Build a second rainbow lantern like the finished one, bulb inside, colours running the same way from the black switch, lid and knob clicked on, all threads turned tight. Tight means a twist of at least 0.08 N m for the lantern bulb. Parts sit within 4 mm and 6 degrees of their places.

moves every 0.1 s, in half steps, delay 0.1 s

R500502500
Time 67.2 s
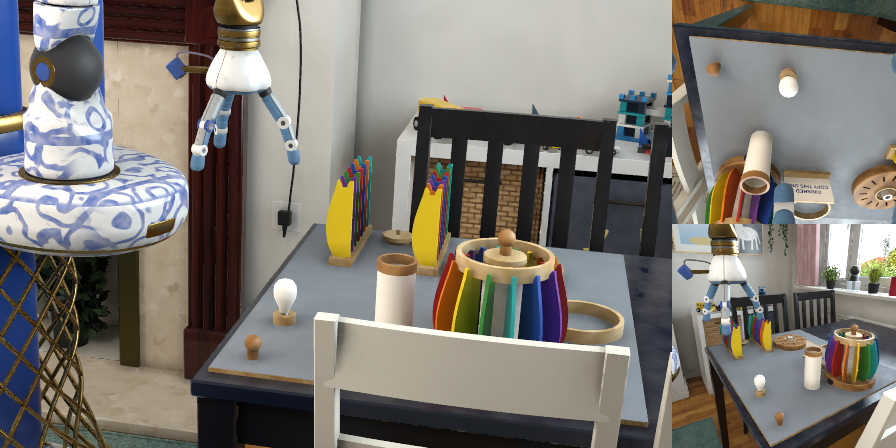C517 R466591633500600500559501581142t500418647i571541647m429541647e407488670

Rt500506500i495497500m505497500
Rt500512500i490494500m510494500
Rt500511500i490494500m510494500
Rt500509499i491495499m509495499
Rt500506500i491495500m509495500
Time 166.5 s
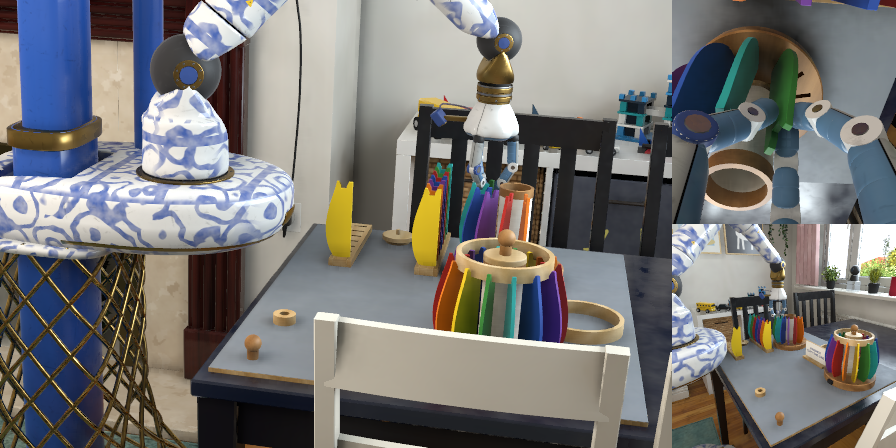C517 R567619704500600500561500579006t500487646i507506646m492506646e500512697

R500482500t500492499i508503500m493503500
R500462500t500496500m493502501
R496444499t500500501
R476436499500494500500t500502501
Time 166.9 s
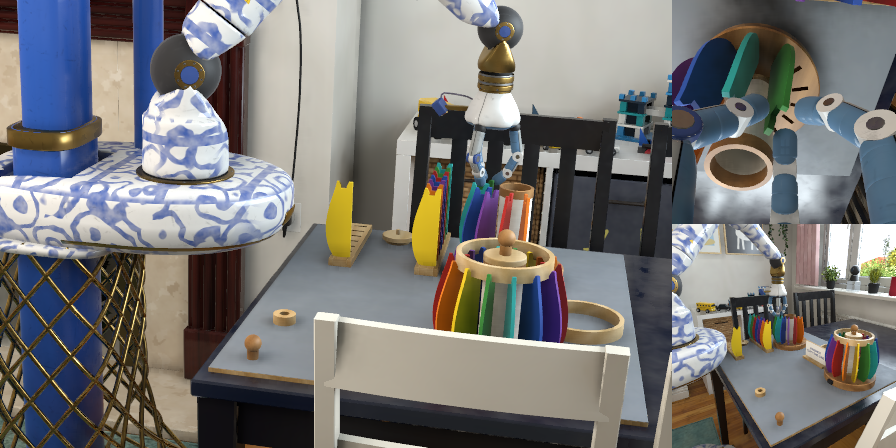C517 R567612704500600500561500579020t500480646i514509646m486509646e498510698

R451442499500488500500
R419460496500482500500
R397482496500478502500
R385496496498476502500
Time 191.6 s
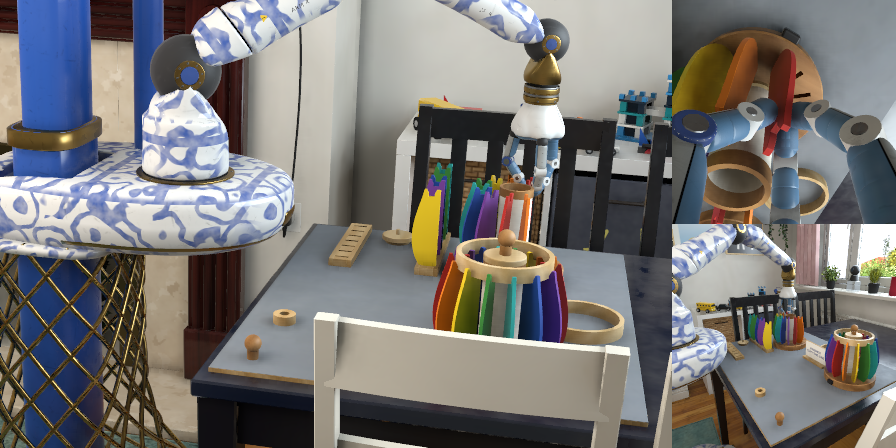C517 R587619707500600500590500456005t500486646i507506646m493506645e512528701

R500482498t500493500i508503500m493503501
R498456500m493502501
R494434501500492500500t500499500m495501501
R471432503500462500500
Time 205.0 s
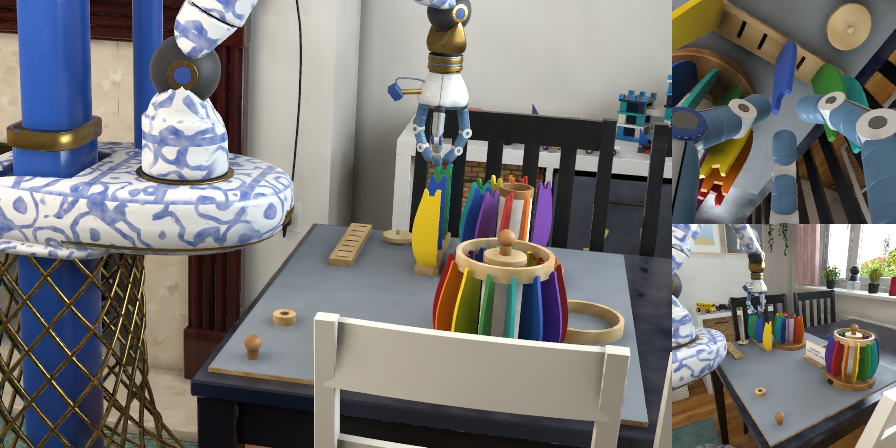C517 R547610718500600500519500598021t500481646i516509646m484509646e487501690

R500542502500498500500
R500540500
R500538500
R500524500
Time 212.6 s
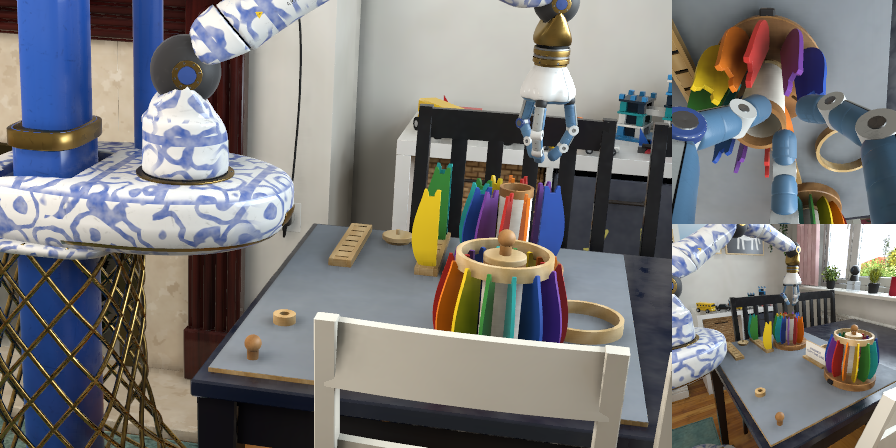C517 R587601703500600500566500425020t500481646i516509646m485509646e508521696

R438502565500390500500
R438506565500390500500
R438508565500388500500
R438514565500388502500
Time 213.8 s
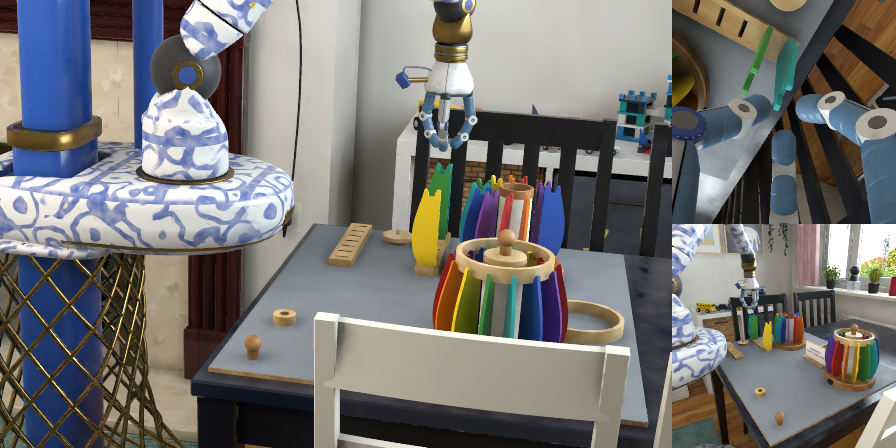C517 R552608740501600500519500598020t500481646i516509646m484509646e494507698

R500502500
R500504500
R500518500
R502532500
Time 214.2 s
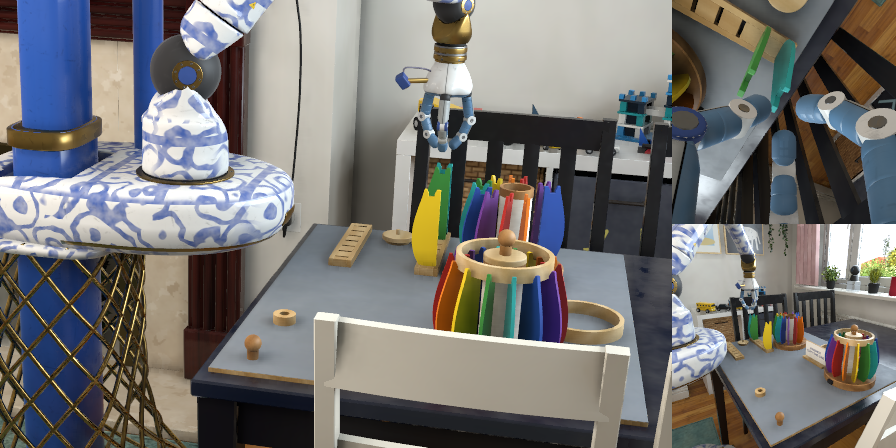C517 R552609741500600500519500598020t500481646i516509646m484509646e494507698

R502542500
R502544500
R500542500500498500500
R500536500
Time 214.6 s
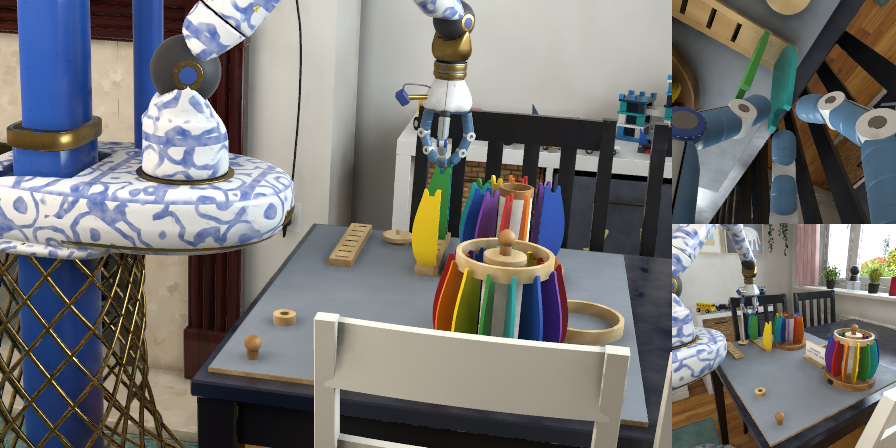C517 R552617741500600500518500598020t500481646i516509646m484509646e497510699

R500522498500500500500
R500510500
hold
hold
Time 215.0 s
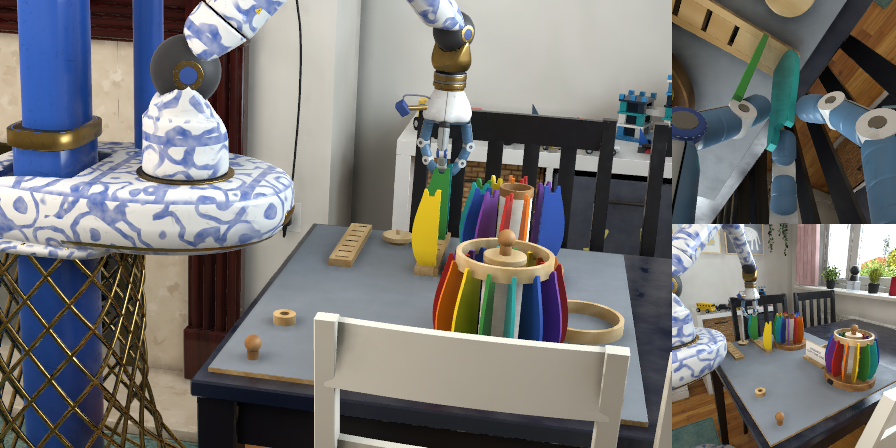C517 R552621741500600500518500598020t500481646i516509646m484509646e499512700

hold
Rt500502500i498499500m502499500
Rt500504500i496498500m504498500
hold
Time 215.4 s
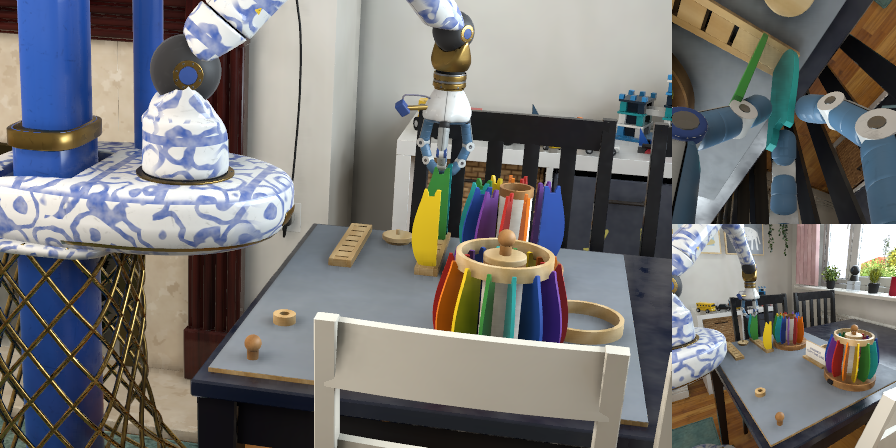C517 R552621741500600500518500598017t500483646i514508646m486508646e499512700

R500502498t500504500i496498500m504498500
Rt500504500i496497500m504498500
Rt500504500i496497500m504498500
Rt500500501i496497500m504497500
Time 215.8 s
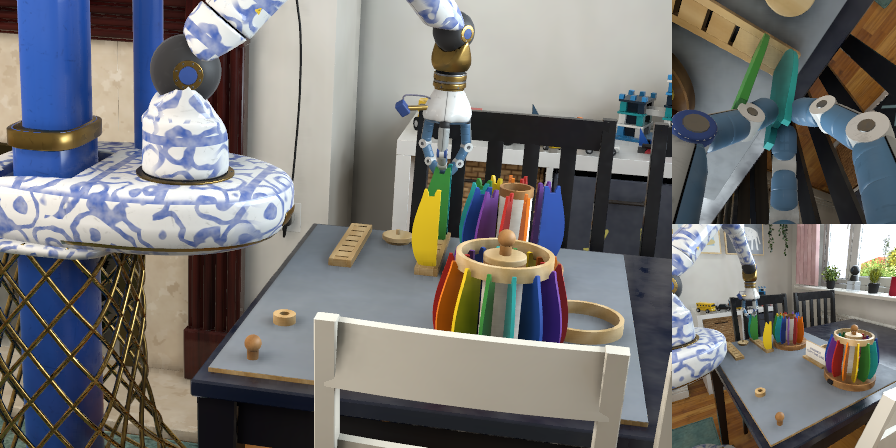C517 R552621741500600500518500598009t500487646i511506647m490506647e499512700

Rt500499500i495497500m500499500
Ri495497500m499500500
R500496500t500508497i492495495m507495496
R500468500t500520489i479487483m522487484
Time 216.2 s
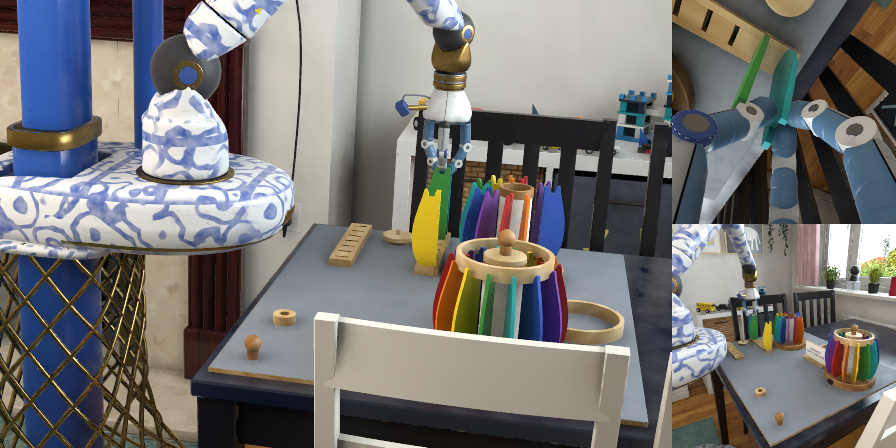C517 R552620741500600500518500598006t500486647i506504648m491505647e499512700

R500434500t500529481i469481469m533481471
R498402500t500531478i467480465m534480466
R498382498
R500374498
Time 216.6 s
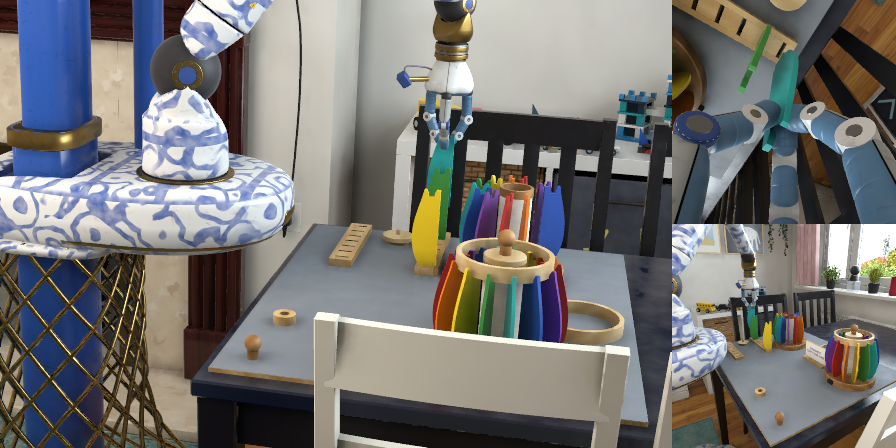C517 R552601741500600500518500598000t500489646i504504645m494504645e492505697

R505380495500508502500
R518404479500538502500
R533430457500572502500
R544460443500594502500
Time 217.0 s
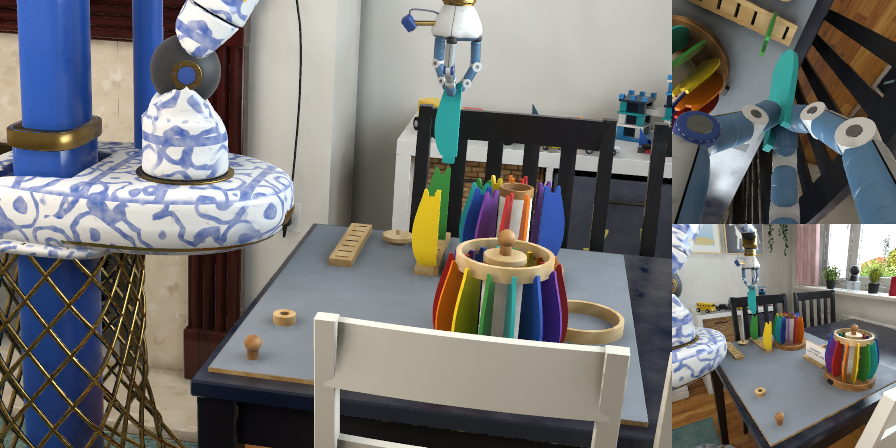C517 R555581738500600500536499593000t500489646i504504645m494504645e487502696

R548480440500604502500
R549492438500608502500
R549494438500608502500
R549498436498608500500
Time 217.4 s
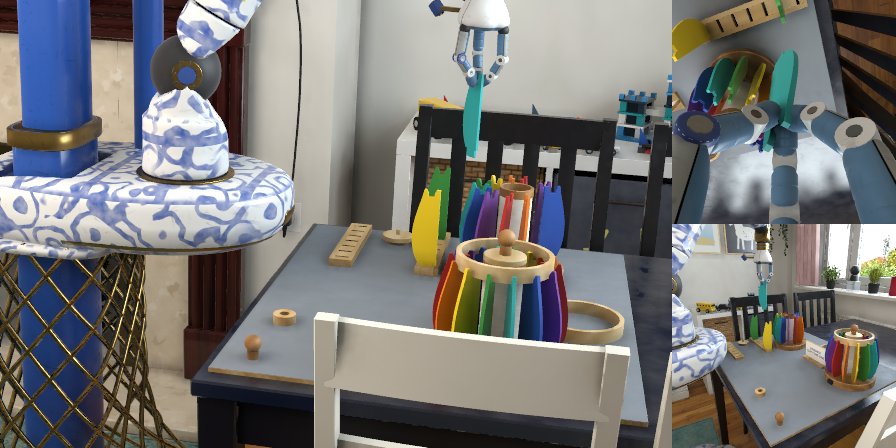C517 R565576725500600501590500543000t500489646i504504645m494504645e489503695

R549500438498608500500
R547502438500608500500
R549504438500606500500
R549504436500608500500
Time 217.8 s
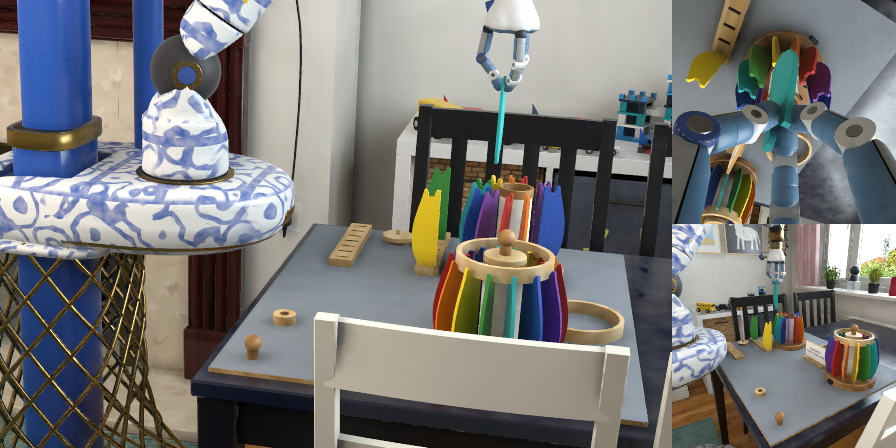C517 R575576712500600501594500466000t500489646i504504645m494504645e495507695

R549506436498608500500
R547506436498608502500
R549508438500608500500
R549514438500606500500
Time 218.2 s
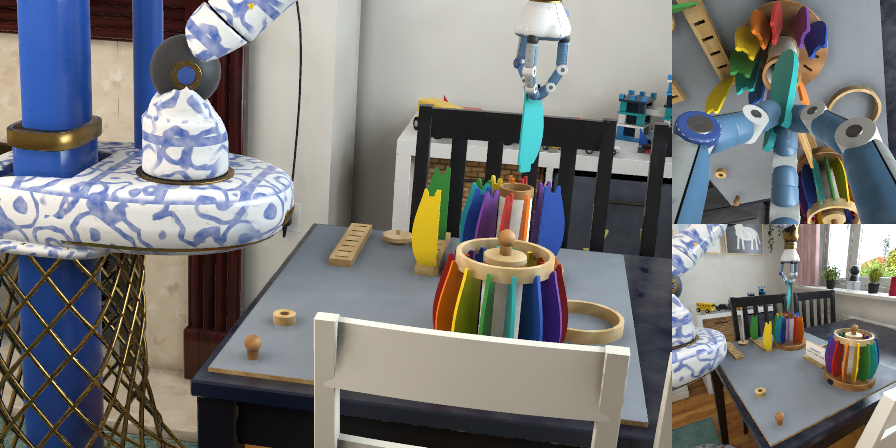C517 R585576698499600500542500409000t500489646i504504645m494504645e503515694

R544526441500598500500
R532562459500570500500
R516596479498538500500
R505610493498516498500
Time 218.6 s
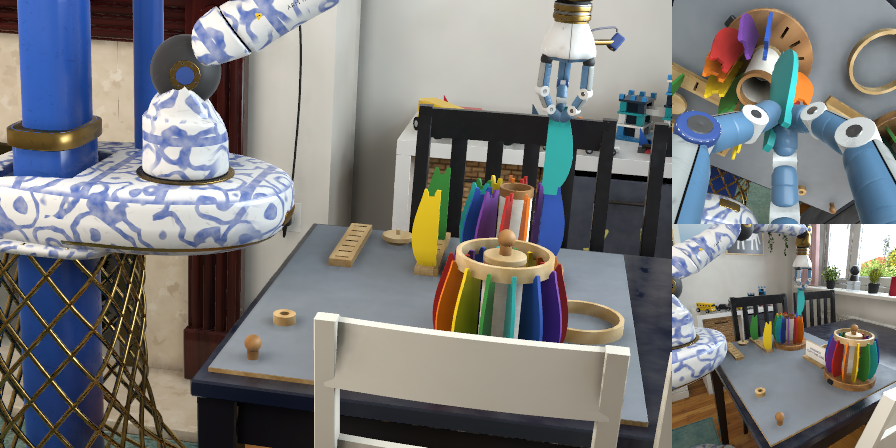C517 R593585688499600501483500402000t500490646i504504645m494504645e512526690

R500608498
R500590502500500498500
R500568502
R500540502
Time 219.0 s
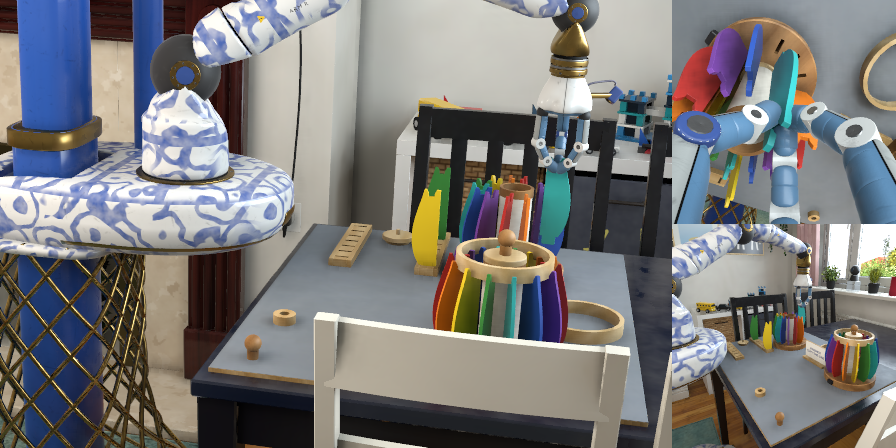C517 R594605688500600500478500402000t500490646i504504645m494504645e514529691

hold
R498502500
hold
R500504500
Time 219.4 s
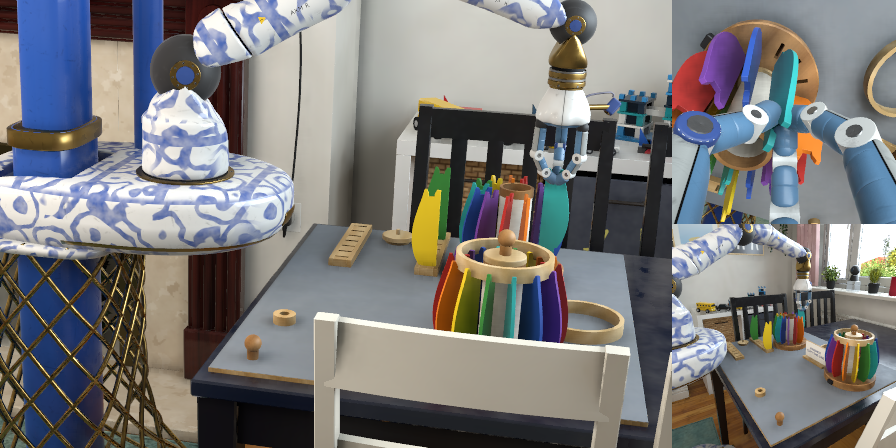C517 R594609688500600500479500402000t500490646i504504645m494504645e514529692

R502516502500498500500
R503526505500496500500
R504528503500496500500
R502522502
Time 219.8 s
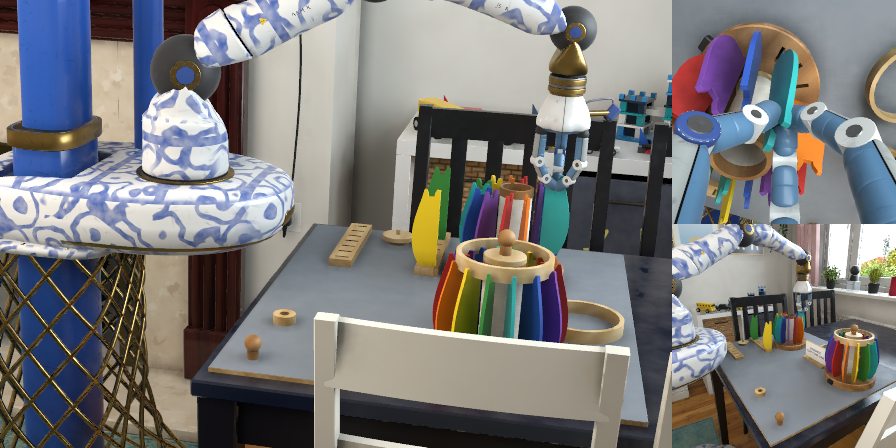C517 R594612688500600500480500402000t500490646i504504645m494504645e515531692

R500518500
R500518500
R500522500
R498524500
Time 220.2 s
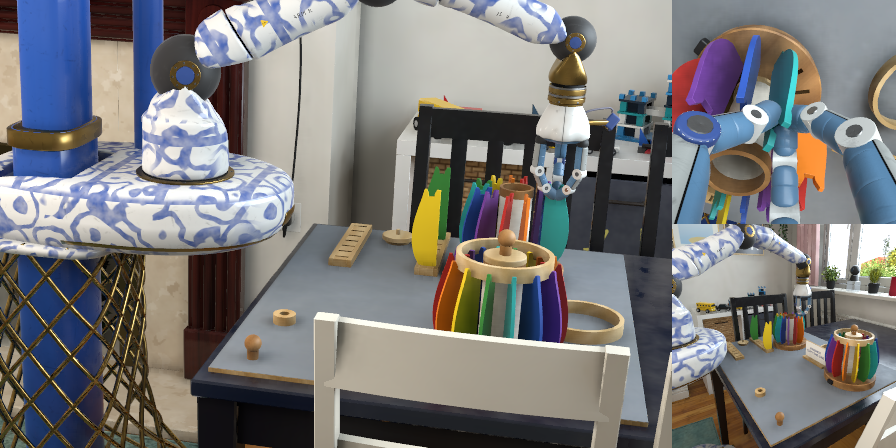C517 R594616688500600500481500402000t500490646i504504645m494504645e516532692

R498518500
hold
hold
hold
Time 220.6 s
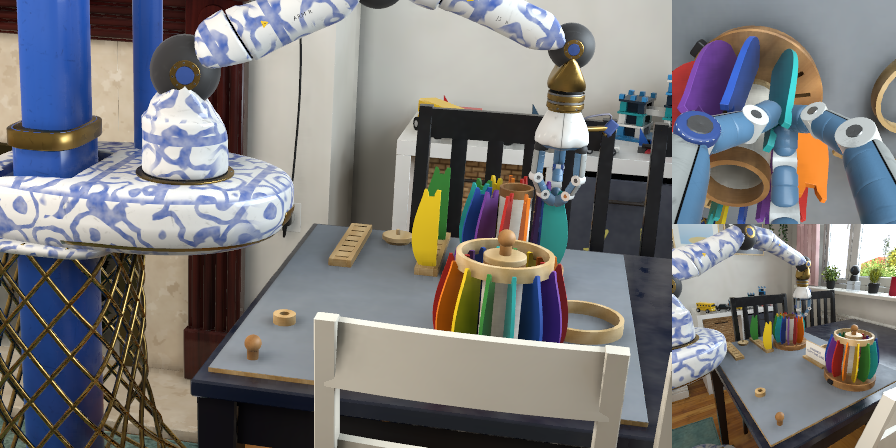C517 R594618688500600500481500402000t500490645i504504645m494504645e516533692

Rt500516491i481488485m519489486
R500506498t500500499i499500500m501500500
Rt500499500i501500500m499500500
R499506496t500499500i501500500m499500500
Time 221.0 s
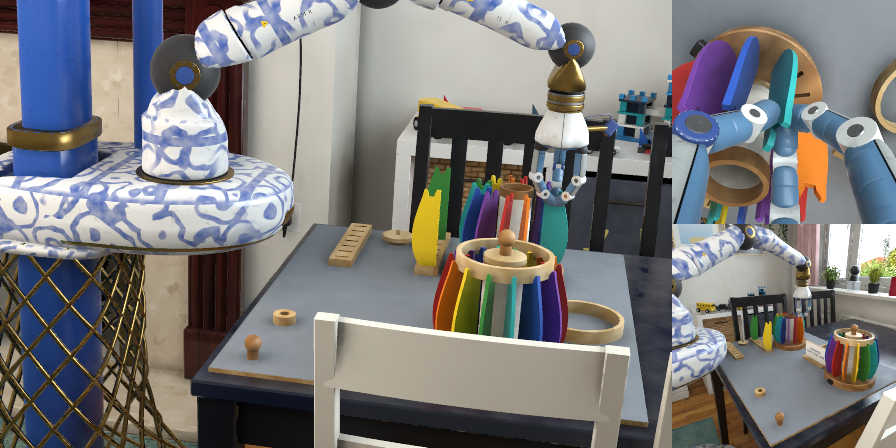C517 R594618688500600500481500402002t500488646i505505646m493505646e516533692

R499502496t500499500i501500499m499500499
R498498498t500498499i501501499m499501499
R500492498t500494500i508504500m494503500
R500482500t500493500m493503501
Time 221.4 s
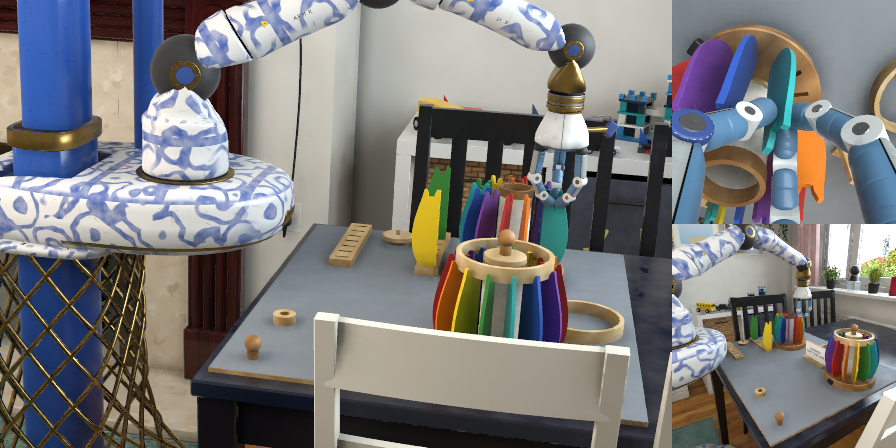C517 R594618688500600500481500402007t500485646i507506646m491506645e516533692

R498460500t500496501i507503501
R495440503500494500500t500500501
R485434515500466500500i502500500
R470444531500438500500m499501500
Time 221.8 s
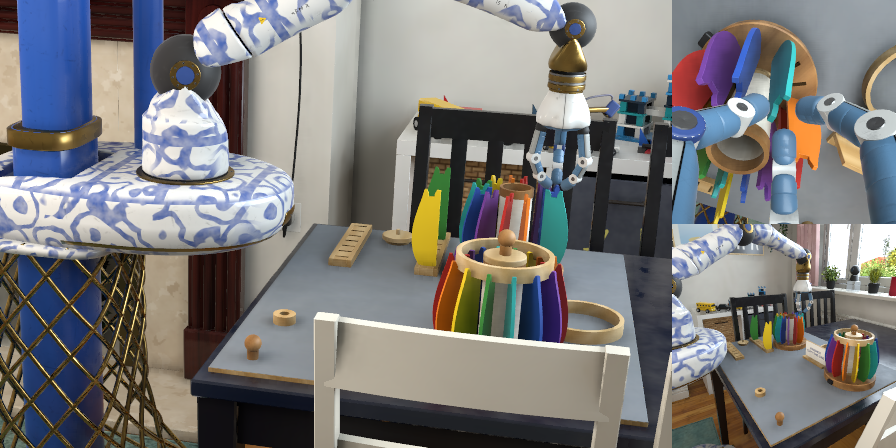C517 R593608688500600500485500401020t500480647i515509647m485509646e514530691

R459464543500416500500i501500500
R454484548500404500500
R454496550500400500500
R451498552500400500500
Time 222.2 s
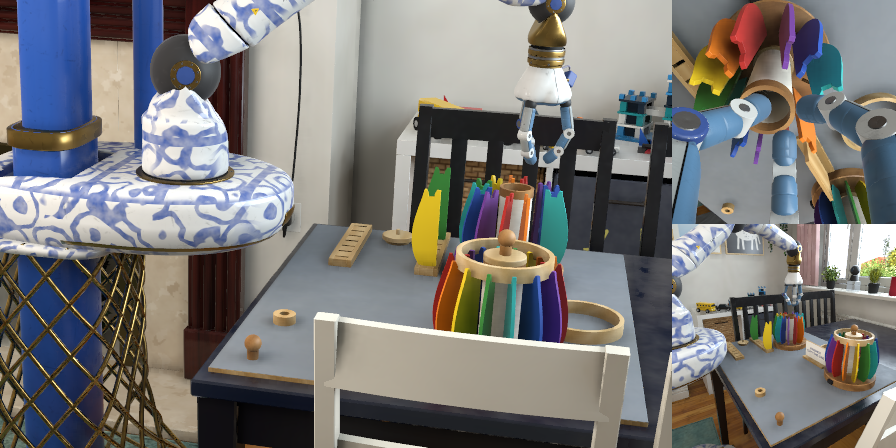C517 R585601697500600500546500411020t500481647i516509646m484509646e507519693

R451500552500400500500
R452502550500400500500
R452506550500398500500
R452508550500400500500
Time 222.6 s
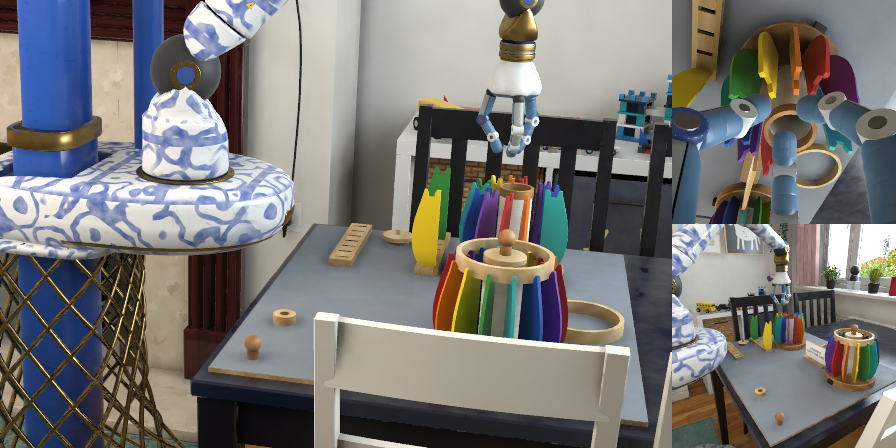C517 R575601708501600500594499465021t500481647i516509646m484509646e500512693

R452510550500400500500
R452512550500400500500
R454514550500400500500
R454516550500400500500
